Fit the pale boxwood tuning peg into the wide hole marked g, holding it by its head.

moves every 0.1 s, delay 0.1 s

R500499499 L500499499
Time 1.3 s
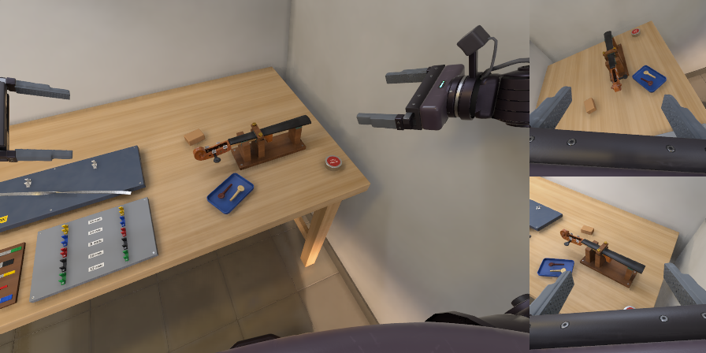C552 R557575357436544562560478577110e625582254 L413579343579547540519543412110e373538234

R496501499
R489505500
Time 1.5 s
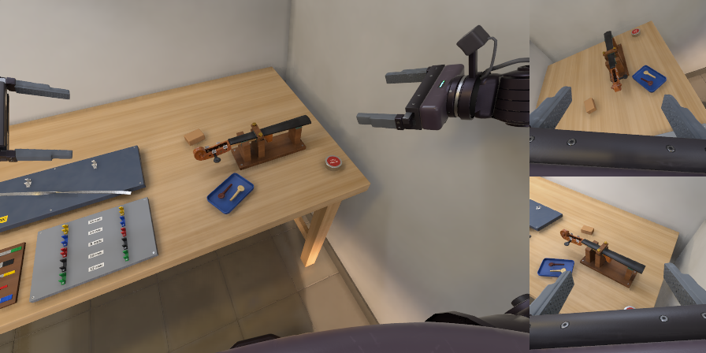C552 R556575357436544562560478577110e625581255 L413578343579547540519543412110e373538234

R476511501497501499500
R462517503492503497486
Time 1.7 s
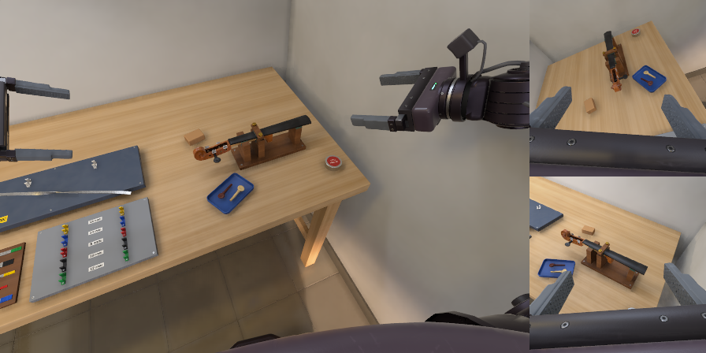C552 R551577358436546562560480577110e625579256 L413578343579547540519543412110e373538234

R463518503491504497500
R476513501493504498500
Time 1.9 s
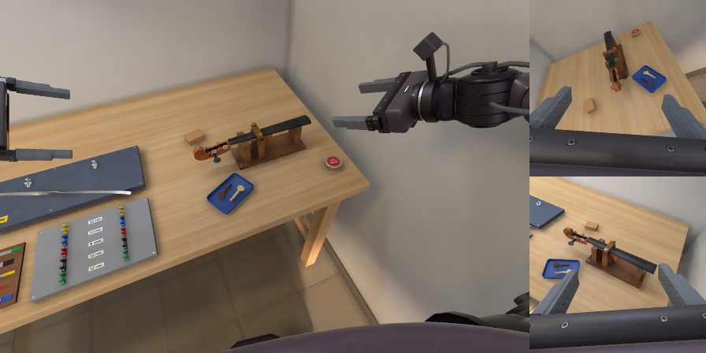C552 R542582359439552560562484577096e628569261 L413579343579547540519543412110e373538234

R485509499494503498500
R489507499494503498500
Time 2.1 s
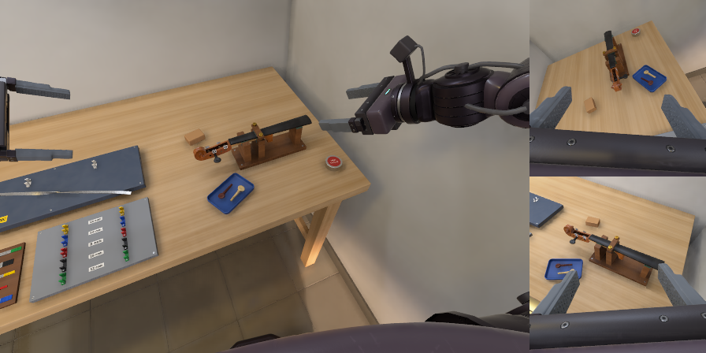C552 R539584359442556559563486576096e630559264 L413579343579547540519543412110e374538234

R490507499493504498500e496417511
R489508499493503499500e486431515
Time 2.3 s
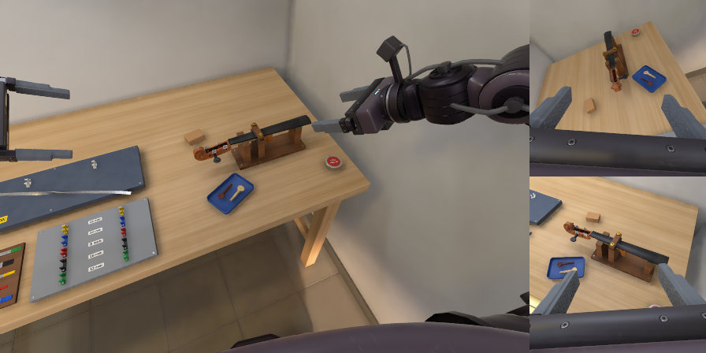C552 R536585360445560558566489575096e629541267 L413578343579547540519543412110e373538234

R485509499493502499500e482449519
R483511501491505498486
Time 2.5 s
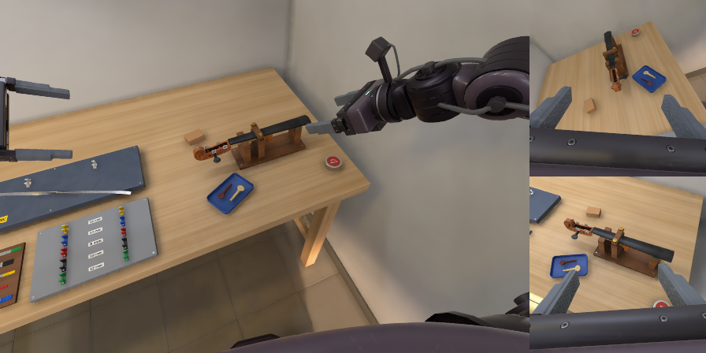C552 R533588360446564555567493574096e625529271 L413578343579547540519543412110e374538234

R475517501485509497500
R467522500481513496472
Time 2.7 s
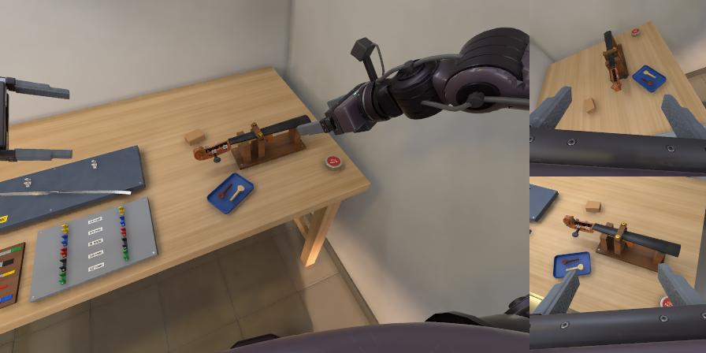C552 R528591361451571551572499570096e617518278 L413578343579547540519543412110e373538234

R462526500478517497500
R460528501476521498463e440488551
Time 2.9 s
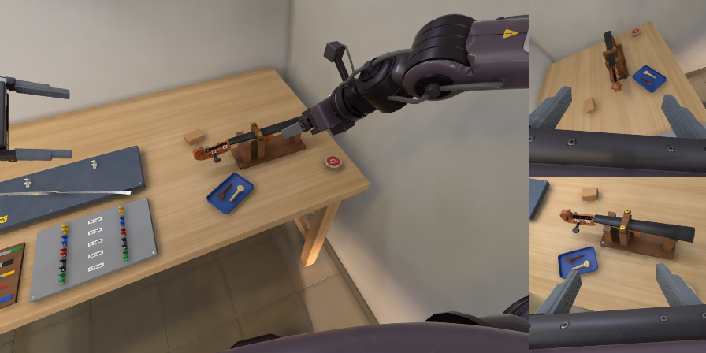C552 R519597361459580544580508559076e604510289 L413578343579547540519543412110e374538234

R462529501477525500500e446505547 L501499498
R465530500479528502478e453519542
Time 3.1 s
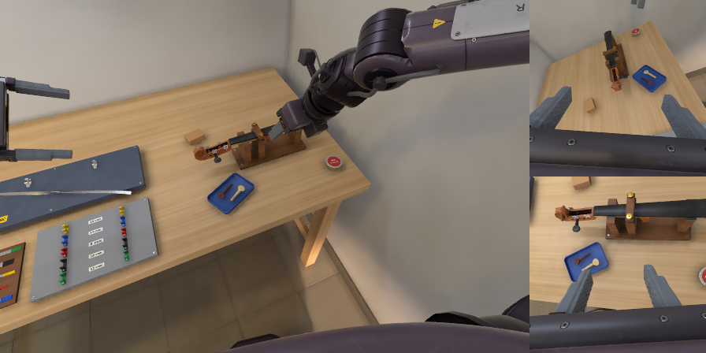C552 R511604361467587535589517541054e592511300 L413579343579547540519543412110e374538233

R469528500481527503500e466537539
R477523499484523503500e482546531
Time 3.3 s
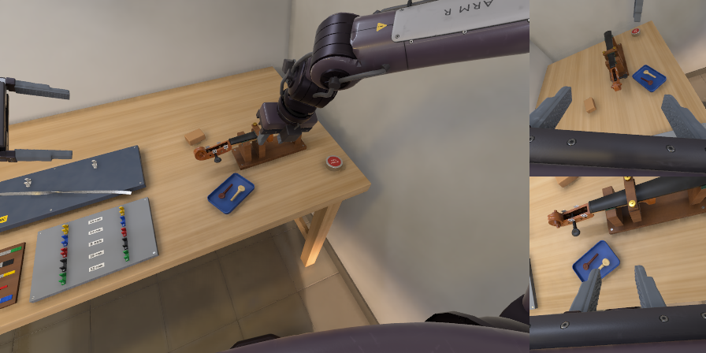C552 R503611361472592528595524519040e585518308 L414579343579547540519543412110e374538233

R491513498491513502500e492530516
R499503498498504501500e497511505
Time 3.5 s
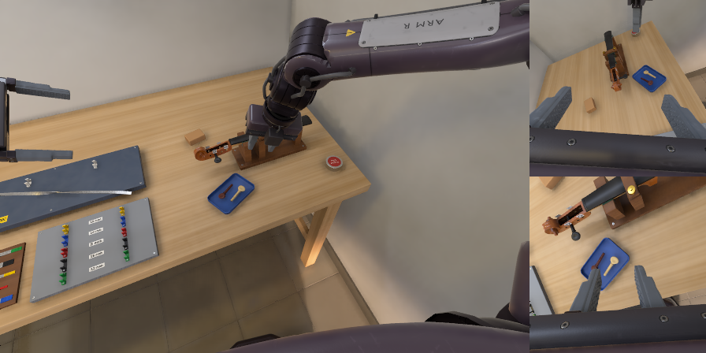C552 R500614361473593524596526505040e583526312 L414579343579547540519543412110e374538233

hold
hold
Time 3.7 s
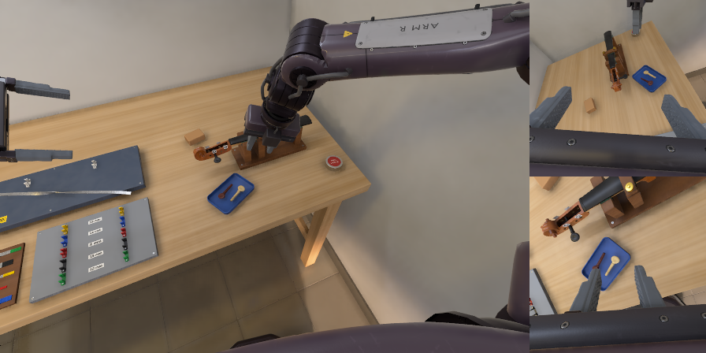C552 R500614361473593524596526505040e583526312 L414578342579547540519543412110e374538233

hold
hold
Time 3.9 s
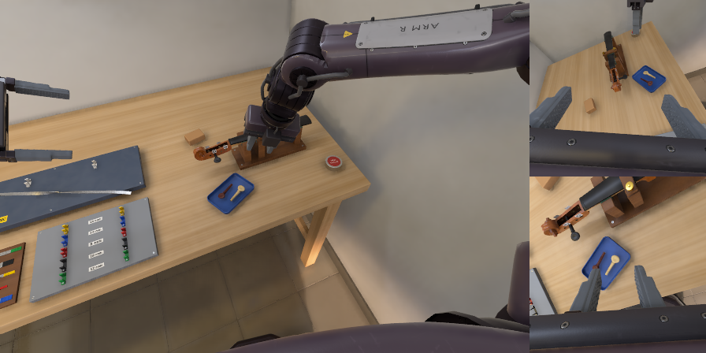C552 R500614361473593524596526505040e583526312 L414578343579547540519543412110e374538233

hold
R502499499
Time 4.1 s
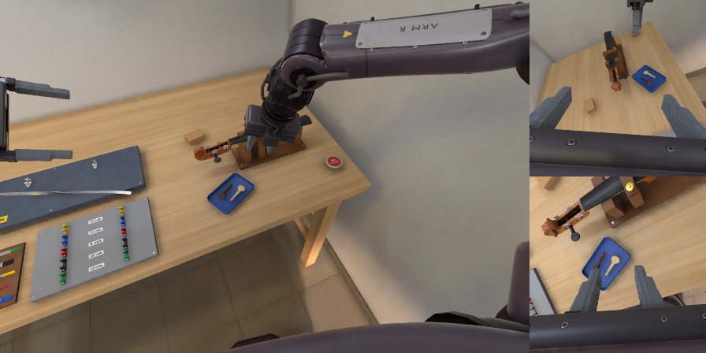C552 R500614361473593524596526505040e583526312 L414579343579547540519543412110e374538233

hold
R502499499
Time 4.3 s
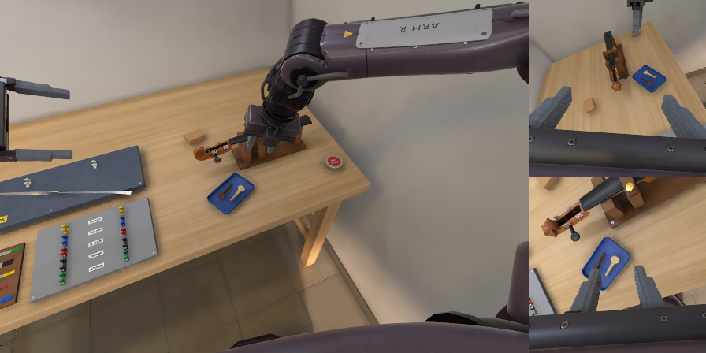C552 R500614361473593524596526505040e583526312 L414579343579547540519543412110e374538233

hold
hold
R508501495e504496497
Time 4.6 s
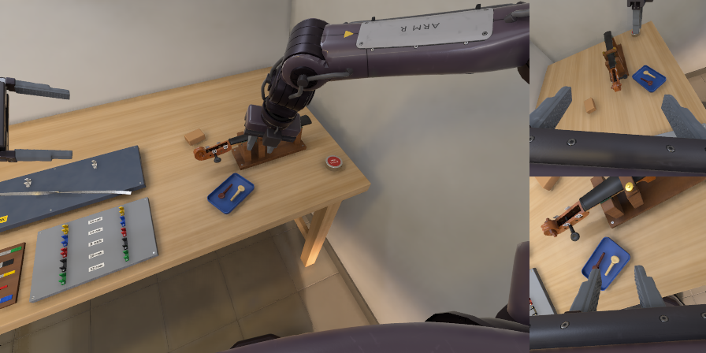C552 R500614361473593524596526505040e583526312 L414579343579547540519543412110e374538233

R517502490502500502500e514494492
R530504484506500505500e534496482
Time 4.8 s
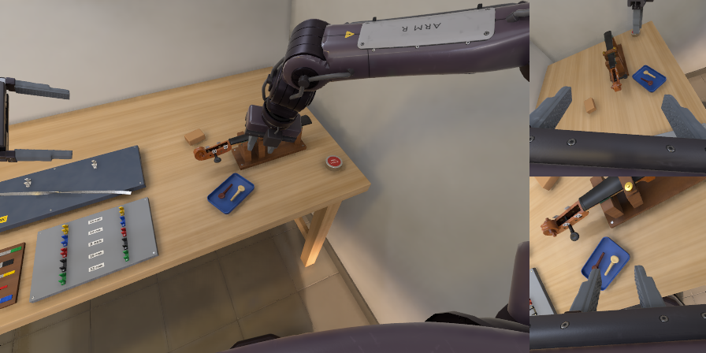C552 R503614360473593525596527506040e587524310 L414579343579547540519543412110e374538233

R540506478509501509500e549498471
R540506477511501512500e553502464
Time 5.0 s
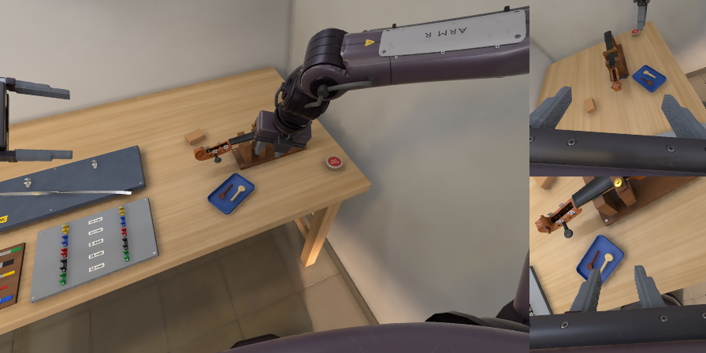C552 R510616356469590530595531507040e598523303 L414579342579547540519543412110e374538233

R536505479513500513500e553510459
R531504481513500513500e550524456
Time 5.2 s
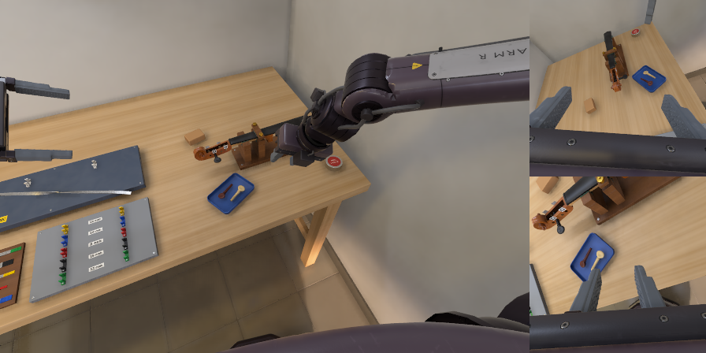C552 R518617351460583538592539510040e610526294 L414578343579547540519543412110e374538233

R523503485510500510500
R518502489507500507500
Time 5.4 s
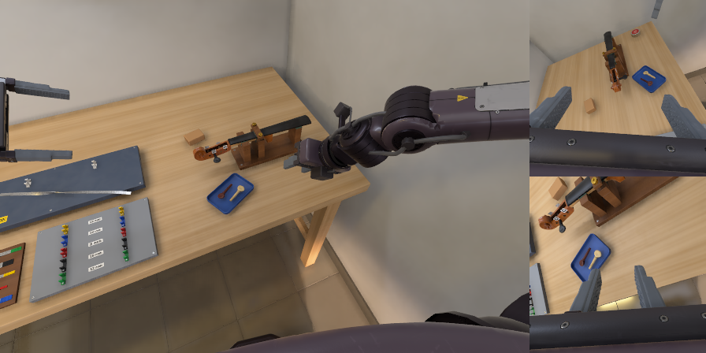C552 R524618348453575546588546513040e619533284 L413578343579547540519543412110e373538234

R516502491506501506500
R516502491506501506500
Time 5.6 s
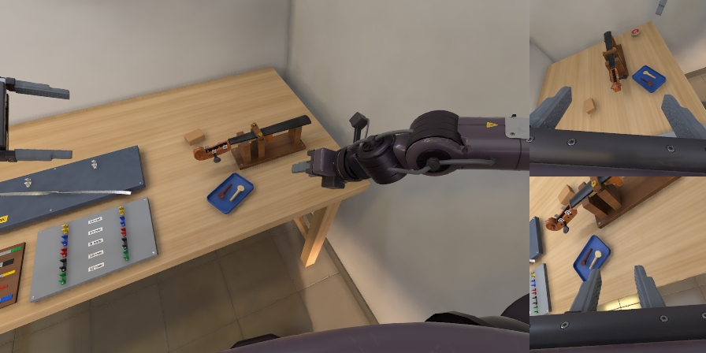C552 R528618346450571550585550516040e625541276 L413578343579547540519543412110e373538234

R517501490506500505500
R517501489506500505500
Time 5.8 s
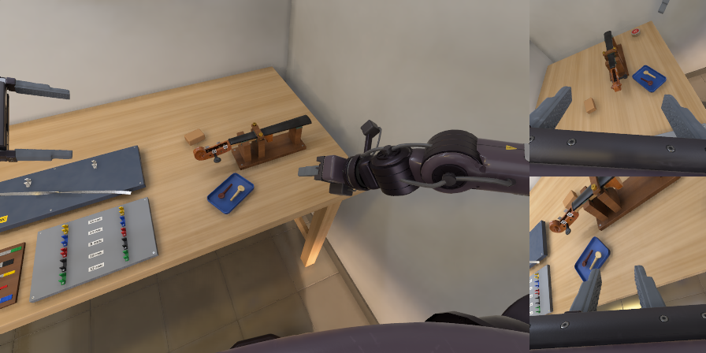C552 R531619344447566553583553518040e630553264 L413579343579547540519543412110e374538234

R518502487506500506500
R522503485505500506500
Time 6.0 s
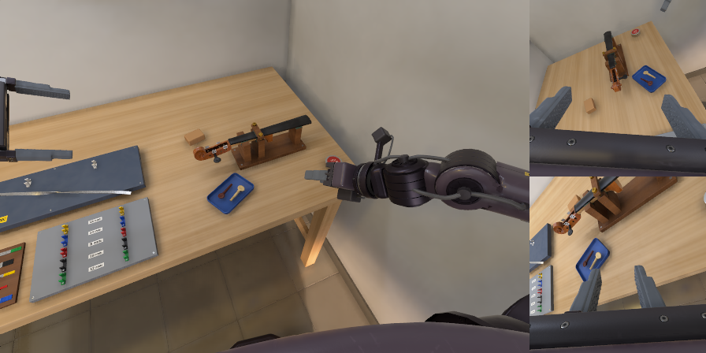C552 R534619342444561556581555520040e630567250 L413578343579547540519543412110e373538234

R524503485505500505500
R520503488e488522459
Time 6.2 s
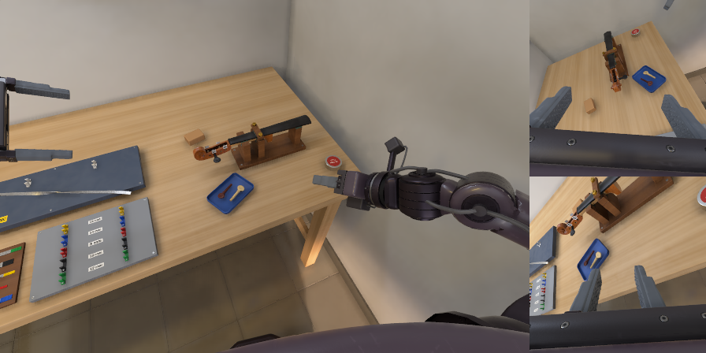C552 R540620338442557559579558522040e628574237 L413578343579547540519543412110e373538234

R514502492e489518475
R507501497
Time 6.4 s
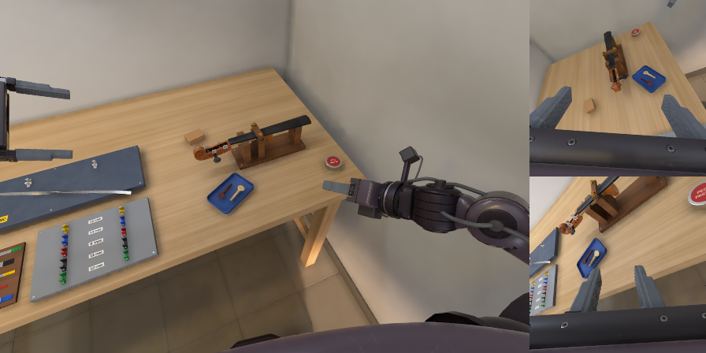C552 R544621336441555560578558524040e625578231 L413578343579547540519543412110e373538234

hold
hold
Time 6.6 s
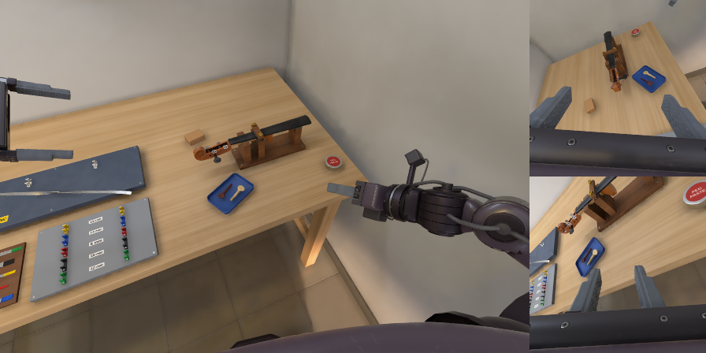C552 R545621336441555559578558523040e625579230 L413579343579547540519543412110e373538234

hold
hold
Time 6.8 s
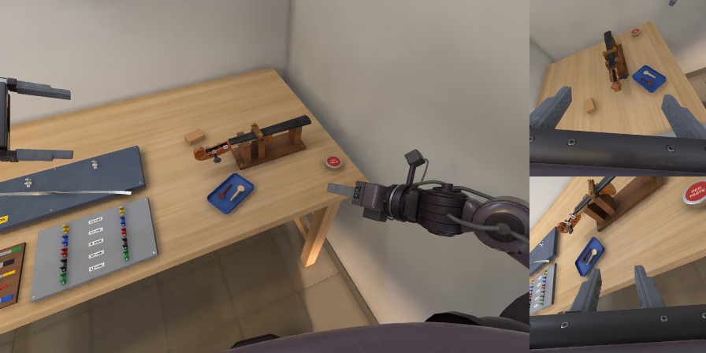C552 R545621336441555559578558523040e625579230 L413579343579547540519543412110e373538234

hold
R500499498
R500499497
R500499498
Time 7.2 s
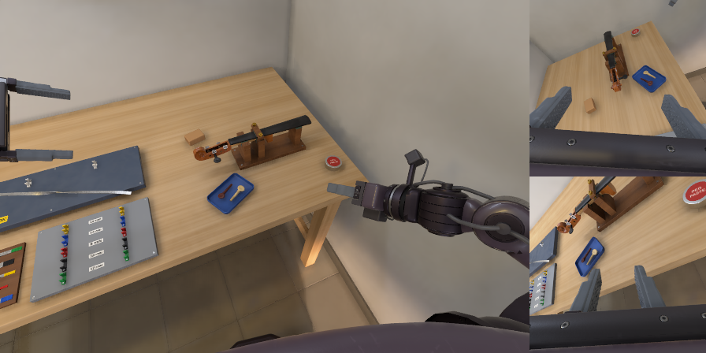C552 R545621335441555559578558523040e625579229 L413579343579547540519543412110e373538234

hold
hold
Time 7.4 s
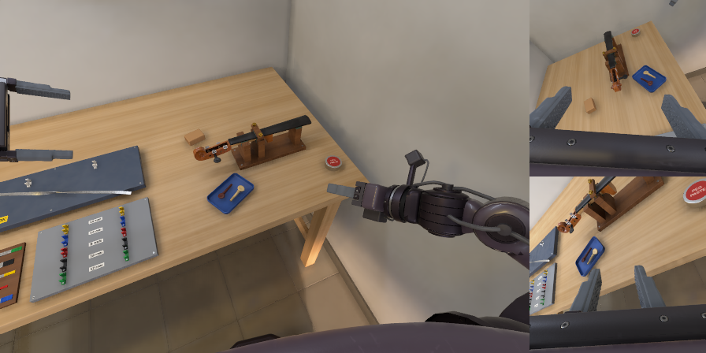C552 R544621335441555559578558523040e625579229 L413579343579547540519543412110e373538234

R500500499
R494500502e499508506
R486500507e497515515
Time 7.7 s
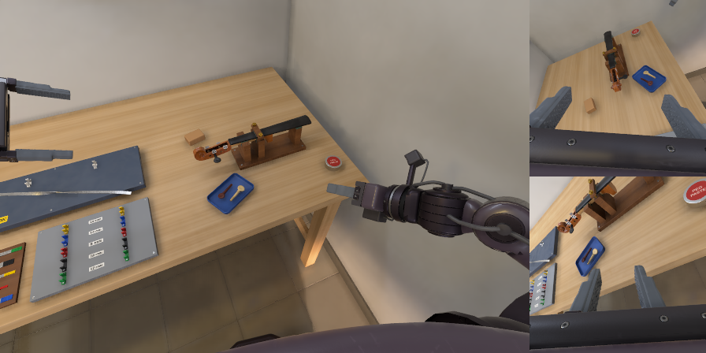C552 R544621335441555559578558523040e624580230 L413579343579547540519543412110e373538234

R473501513
R463502517500500501486
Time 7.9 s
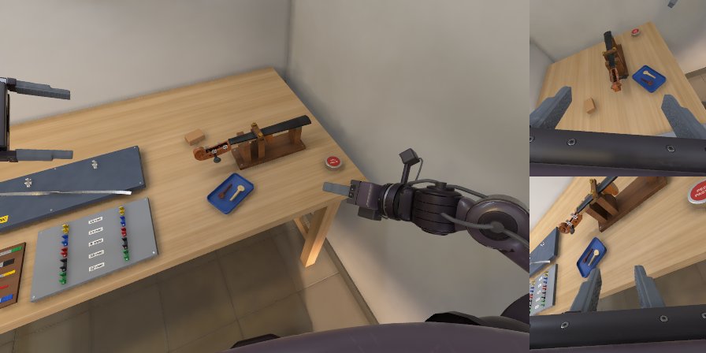C552 R540621338441555560578558523040e624583237 L413579343579547540519543412110e373538234

R464502518500501500500
R468501516499501499500e488520541
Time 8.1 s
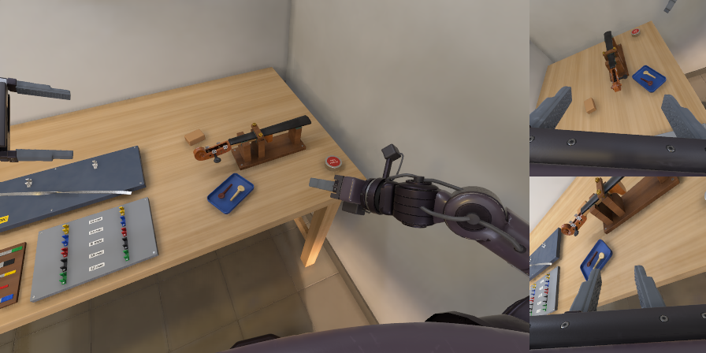C552 R531622342441555559578559523040e624584248 L413579343579547540519543412110e373538234

R469501514498501500500e478533533
R468502513495501500500e472534535
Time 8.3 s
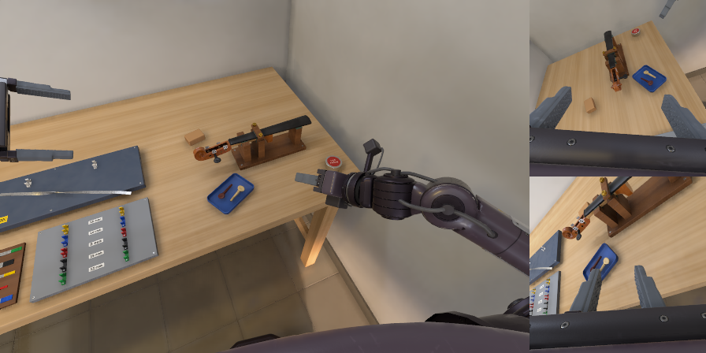C552 R524622346442556559578558522030e620590255 L413579343579547540519543412110e374538234

R469503513490502498500e466529545
R470504513486503497500e459524551
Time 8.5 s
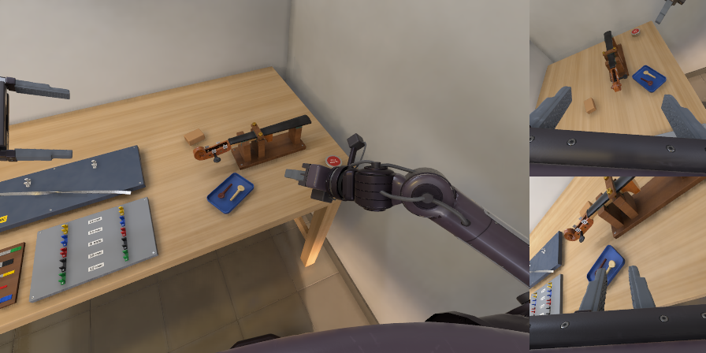C552 R517623349443559557579559518026e613597265 L413578343579547540519543412110e373538234

R470505513483504496500
R471506512478505494500
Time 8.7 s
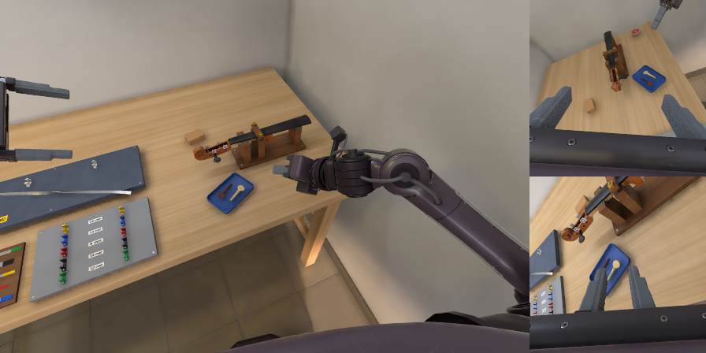C552 R510625352446567551581559509026e603601276 L413579343579547540519543412110e374538234

R472506510475507492500
R475505507476508491500e450474563
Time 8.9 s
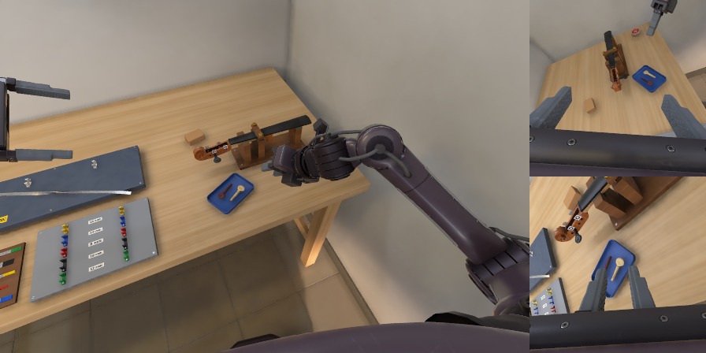C552 R503626355451578540583555495026e590601291 L413579343579547540519543412110e374538234

R480505504479508491500e471452557
R486505504481508491500e479442549
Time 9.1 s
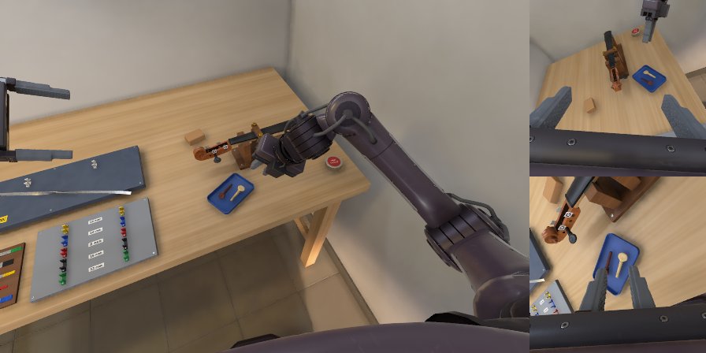C552 R498628356459587528586547481026e583591303 L414579343579547540519543412110e374538233

R488507504480509491500e471440542
R487511504478510489500e455440536
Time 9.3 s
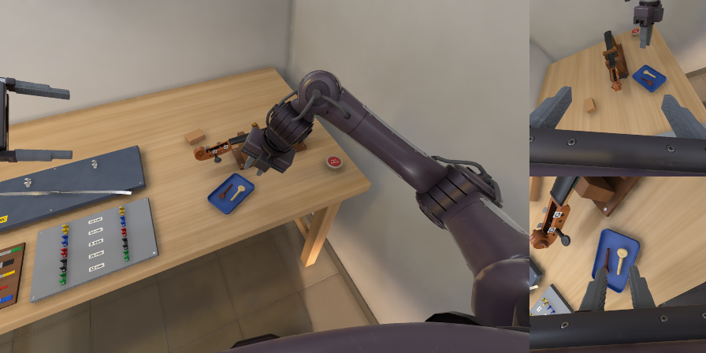C552 R494630357467593517587537469026e578578312 L414579343579547540519543412110e374538233

R486513505478511486500e439443527
R489515505482510487500e434457516
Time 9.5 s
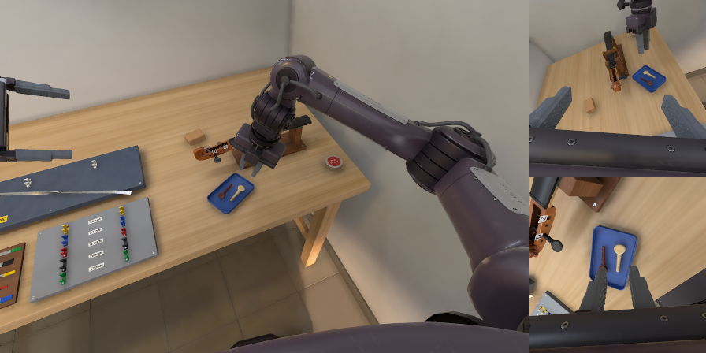C552 R491633358476597502587522456026e565565319 L414578343579547540519543412110e373538233

R492518504486508489500e435474503
R495518502491506492500e443488497
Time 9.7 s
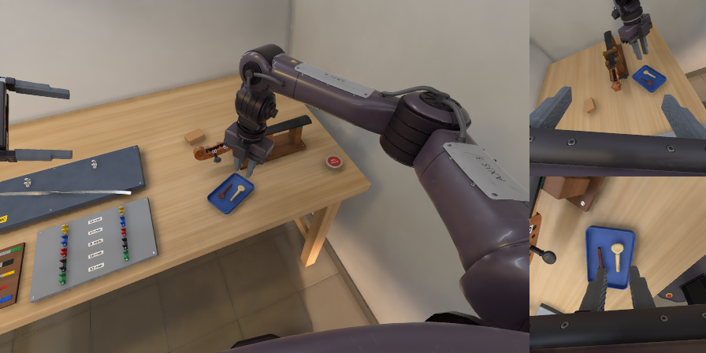C552 R489637359486599491585507448026e552559320 L414579343579547540519543412110e374538233

R498513502e467498496
R501509500500501499500e485501497
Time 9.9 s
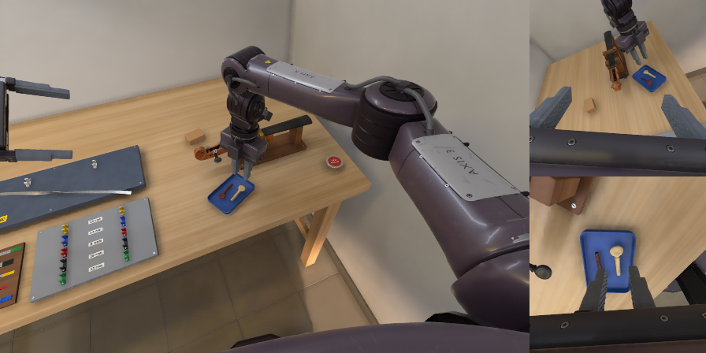C552 R487641360490599486583500445026e545558319 L414579342579547540519543412110e375538233

hold
hold
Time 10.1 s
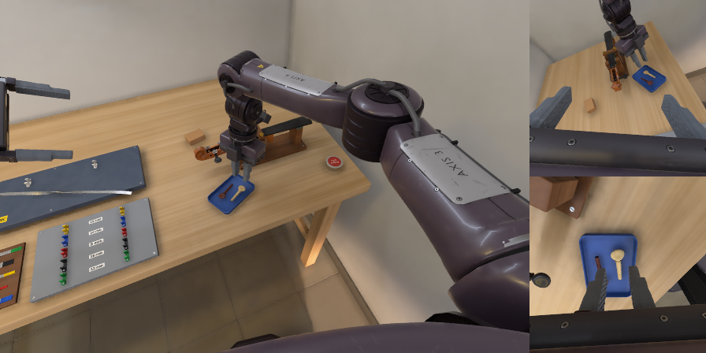C552 R487642360491599486583500444026e544558319 L414579342579547540519543412110e374538233

hold
R501500498
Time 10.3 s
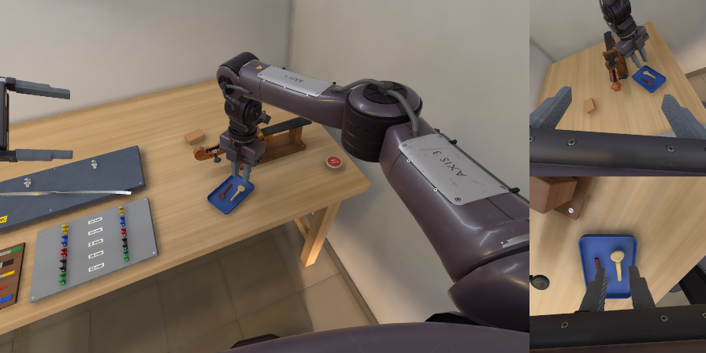C552 R487642360491599486583500444026e544558319 L414578343579547540519543412110e374538233

R502500498
hold
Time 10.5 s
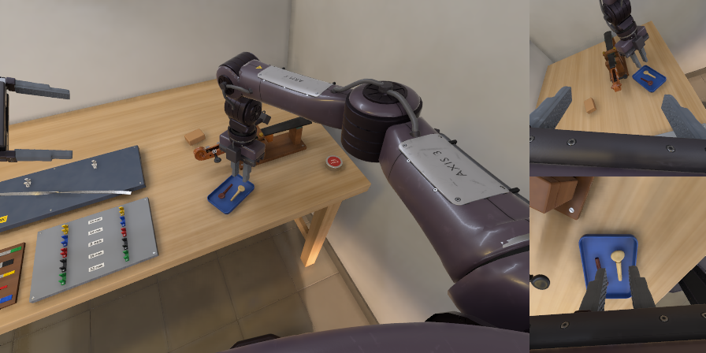C552 R487643360491599486583500444026e544558319 L414579343579547540519543412110e374538233

R504500498
hold
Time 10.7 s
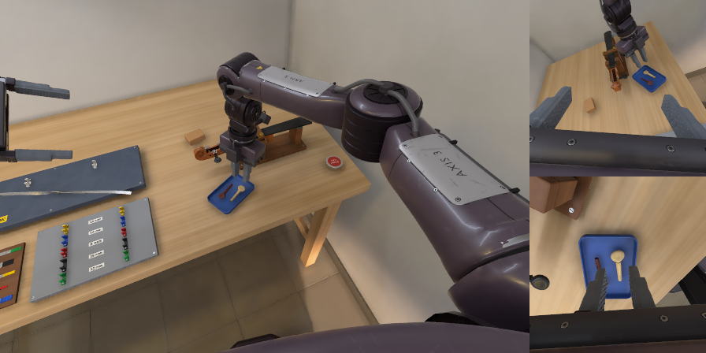C552 R487643360491599486583500444026e545558319 L414579343579547540519543412110e374538233

hold
hold
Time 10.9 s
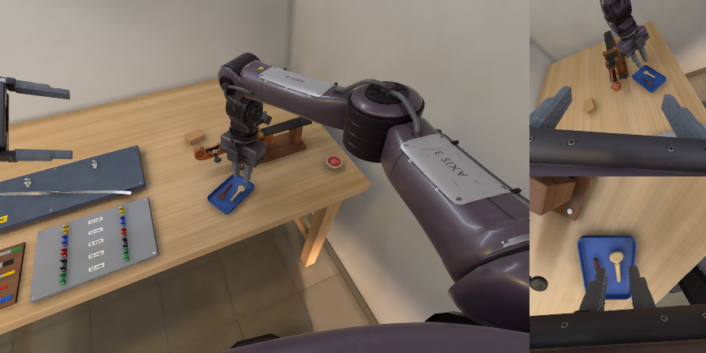C552 R487643360491599486583500444026e545558319 L414579343579547540519543412110e374538233

R500503497
R500508496
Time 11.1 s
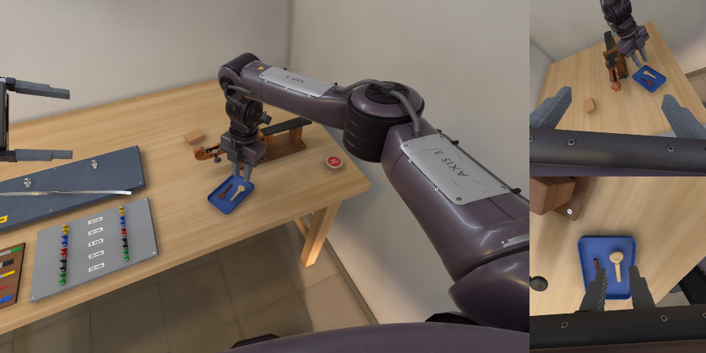C552 R487643360491599486583500444026e545559319 L414579343579547540519543412110e374538233

R500514496499500501500e491503498
R499517496e490501497
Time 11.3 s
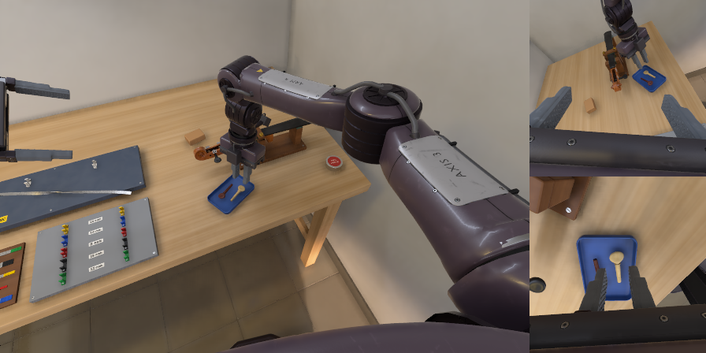C552 R487646360491599486583500444026e544559319 L414579343579547540519543412110e374538233

R500517497e491502497
R500516497
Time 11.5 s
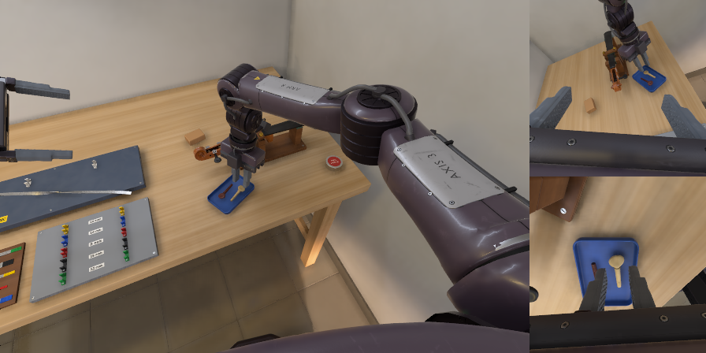C552 R486650359490598485583500444026e543560318 L414579343579547540519543412110e374538233

R501513497
R502510498
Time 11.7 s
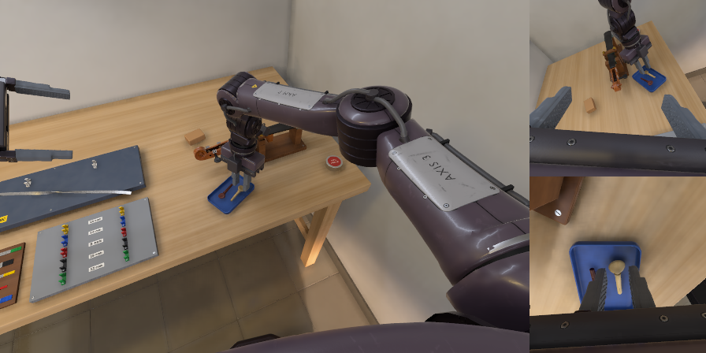C552 R486653359490598485583500444026e542561318 L414579343579547540519543412110e374538233

R502506499
R501503498
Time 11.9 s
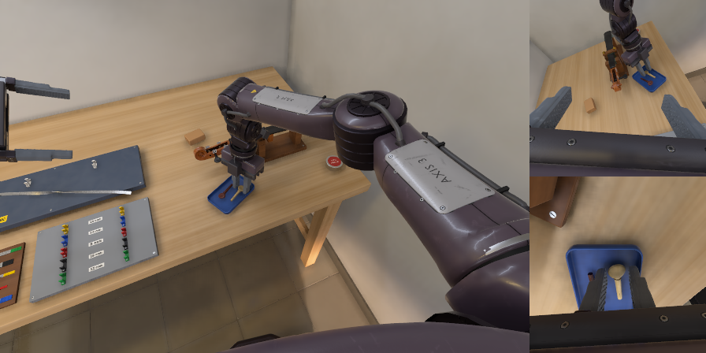C552 R486655359490598485583500444026e541562318 L414578343579547540519543412110e374538233

hold
hold
